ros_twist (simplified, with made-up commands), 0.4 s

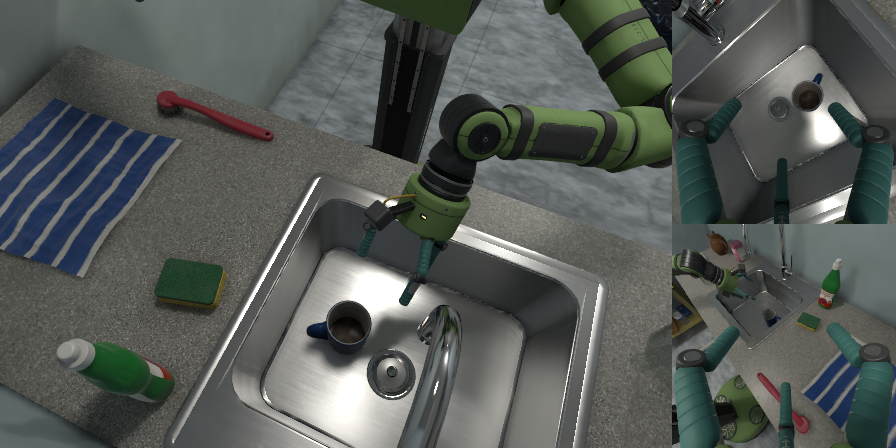R 446 -219 1246, 48 73 -50, 87 -31 39, 102. L 535 228 1002, 58 -3 -81, -5 -100 0, 102. Camera 767 259 1572, -41 -23 -89, -50 87 1

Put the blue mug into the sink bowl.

finished: true
